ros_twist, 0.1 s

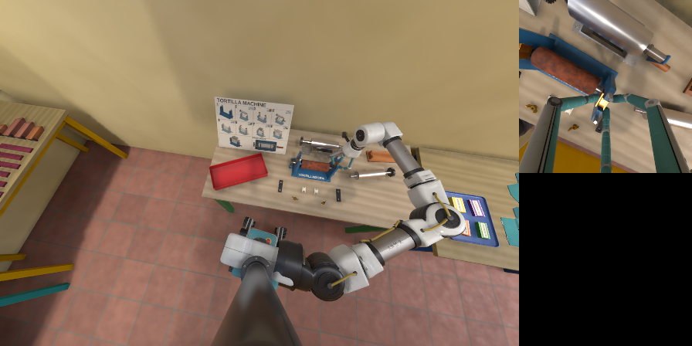R 582 -292 141, 0 1 -100, 11 -99 -1, 22, tips 0 -20 200, 14 9 199, -13 9 199. Base. Camera 84 6 1018, 34 11 -93, 28 -96 -1

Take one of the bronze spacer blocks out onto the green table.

twist: {linear: {x: 0.002, y: 0.002, z: 0.148}, angular: {x: 0.00, y: 0.00, z: 0.00}}
gripper: {position: 0.007}
thumb: {thumb_x: 0.000, thumb_y: 0.012, thumb_z: -0.009}
index: {index_x: 0.000, index_y: 0.000, index_z: 0.000}
middle: {middle_x: 0.000, middle_y: 0.000, middle_z: 0.000}
cmd_vel: {linear: {x: 0.000, y: 0.000}, angular: {z: 0.00}}
